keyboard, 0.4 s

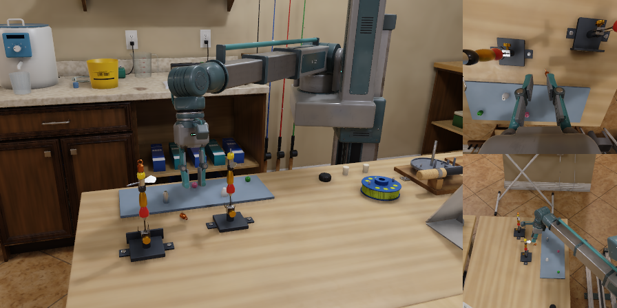R -85 393 863, 5 97 -22, -92 -4 -38, 26. Base. Camera 496, 0 35 94, 100 -1 0

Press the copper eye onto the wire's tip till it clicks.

> a12 f48 s11 i10 q6 j3
